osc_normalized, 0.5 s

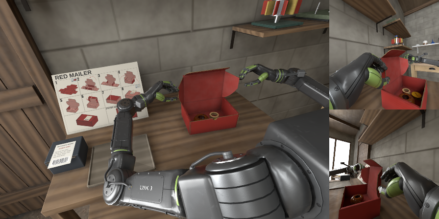R 526 -178 1018, 3 89 -45, 59 34 73, 22, tips 15 29 124, 21 65 125, 4 65 125, -13 65 122, -27 67 109. L 535 169 1019, -3 -89 -45, -57 39 -72, 22, tips 14 -28 124, 21 -65 125, 4 -65 125, -12 -66 121, -28 -68 109. Base. Camera -64 351 1379, 80 -17 -57, -26 -96 -8

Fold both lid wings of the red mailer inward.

[0.127, 0.020, 0.020, 0.043, 0.491, -0.231, 0.40, 0.003, -0.015, 0.000, 0.000, 0.013, 0.000, 0.000, 0.013, 0.000, 0.000, 0.016, 0.000, 0.000, 0.017, 0.000, 0.124, -0.029, 0.021, -0.008, 0.490, 0.238, 0.41, -0.001, 0.012, 0.000, 0.001, -0.015, -0.001, 0.000, -0.015, 0.000, 0.000, -0.013, 0.000, 0.003, -0.012, 0.000, 0.000, 0.000, 0.000]
